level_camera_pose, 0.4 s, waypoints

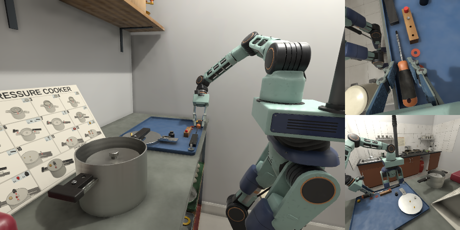R 160 290 1021, -13 83 -54, -97 0 23, 34. Base. Camera 1124, 0 23 97, 100 -2 0
R540573505487583446403500523034 B500500500

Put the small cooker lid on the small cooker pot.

R536563504487584447403500523018 B499500500
